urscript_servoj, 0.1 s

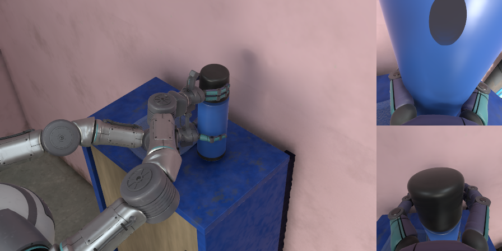R joints 111 15 74 68 31 46 -1, 578 -64 1414, 99 5 -13, 4 -100 -7, 66, tips 0 -41 96, 8 36 97, -8 36 97. L joints 93 -13 41 34 -6 21 55, 589 -60 1263, 91 -39 -10, -39 -92 0, 62, tips 0 37 96, 8 -36 97, -8 -36 96. Torso joints 574. Camera -72 -696 2088, 50 56 -66, 71 -70 -6
servoj([1.9328, 0.2683, 1.2830, 1.1796, 0.5383, 0.8072, -0.0119]) # right
rq_move(53) # right
set_thumb([0.000, -0.041, 0.096]) # right
set_index([0.008, 0.036, 0.097]) # right
set_middle([-0.008, 0.036, 0.097]) # right
servoj([1.6248, -0.2197, 0.7158, 0.5949, -0.1071, 0.3583, 0.9552]) # left
rq_move(65) # left
set_thumb([0.000, 0.037, 0.096]) # left
set_index([0.008, -0.036, 0.097]) # left
set_middle([-0.008, -0.036, 0.096]) # left
set_torso([0.574])

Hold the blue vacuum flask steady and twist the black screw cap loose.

servoj([1.9438, 0.4038, 1.2266, 1.1805, 0.6367, 0.3275, -0.1537]) # right
rq_move(99) # right
set_thumb([0.000, 0.000, 0.087]) # right
set_index([0.008, 0.003, 0.090]) # right
set_middle([-0.008, 0.002, 0.090]) # right
servoj([1.6171, -0.2197, 0.7239, 0.5834, -0.1259, 0.3519, 0.9692]) # left
rq_move(110) # left
set_thumb([0.000, -0.003, 0.087]) # left
set_index([0.008, -0.003, 0.095]) # left
set_middle([-0.008, 0.003, 0.088]) # left
